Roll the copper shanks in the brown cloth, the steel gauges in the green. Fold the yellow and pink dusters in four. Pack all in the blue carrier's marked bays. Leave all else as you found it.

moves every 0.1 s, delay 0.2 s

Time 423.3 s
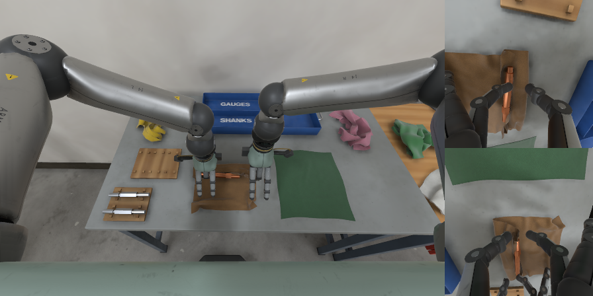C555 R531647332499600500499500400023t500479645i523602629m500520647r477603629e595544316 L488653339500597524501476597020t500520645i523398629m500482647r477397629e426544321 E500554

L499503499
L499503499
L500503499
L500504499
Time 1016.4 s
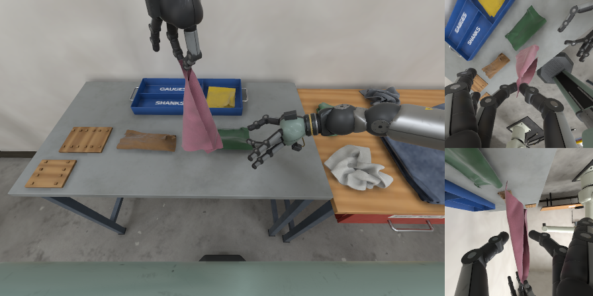C555 R525609343410540515484500401034t500473645i523599633m500525647r477602629e637551277 L481555348491599512564515425000t500509645i523422645m500493648r477423645e436475281 E500554

hold
hold
hold
hold
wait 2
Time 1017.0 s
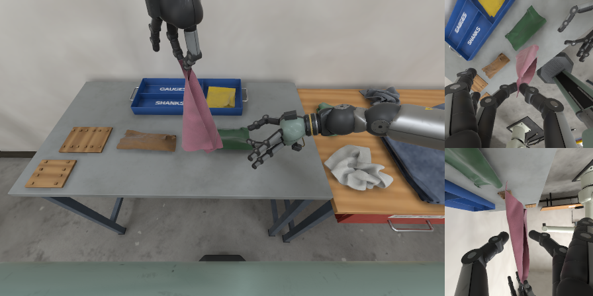C555 R525609343410540515484500401034t500473645i523599633m500525647r477602629e637551277 L481555348491599512564515425000t500509645i523422645m500493648r477423645e436475281 E500554

hold
R494502497500503501500t500501500m500499500
R489506494501506502500
R483510490501510503500
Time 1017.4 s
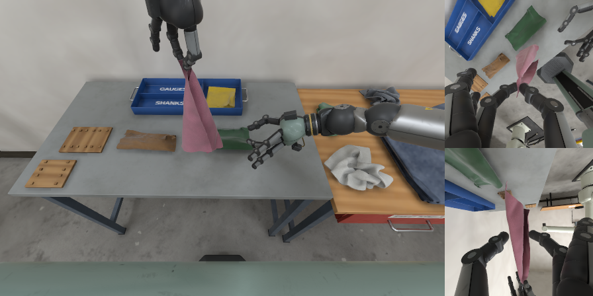C555 R525609343410540515484500401034t500473645i523599633m500525647r477602629e637551277 L481555348491599512564515425000t500509645i523422645m500493648r477423645e436475281 E500554

R477512488501514504500t500502500m500498500
R473514488502516505500t500501500m500499500
R472514489502516505500
R470513491502516505500e485525519
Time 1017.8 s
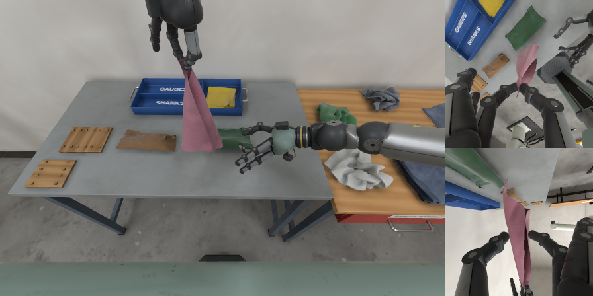C555 R518614340411536529469500405032t500474645i523599633m500524647r477602629e637556276 L481555348491599512564515425000t500509645i523422645m500493648r477423645e436475281 E500554

R469512494502516504500
R471510495502514503500
R476507496502511503500
R485504497502507502500
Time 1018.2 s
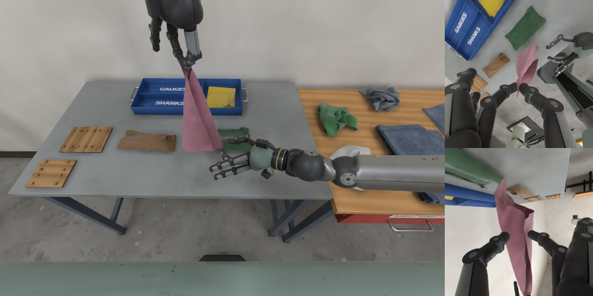C555 R506620338418529550448500415030t500475645i523599633m500523647r477602629e631567284 L481555348491599512564515425000t500509645i523422645m500493648r477423645e436475281 E500554

hold
hold
R500499499500500500500
hold
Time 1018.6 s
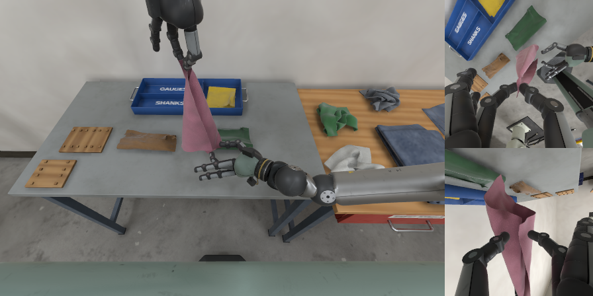C555 R500622337424526559439500421030t500475645i523599633m500523647r477602629e626576288 L481555348491599512564515425000t500509645i523422645m500493648r477423645e437475281 E500554

hold
R496500502
R493501505
R490501507
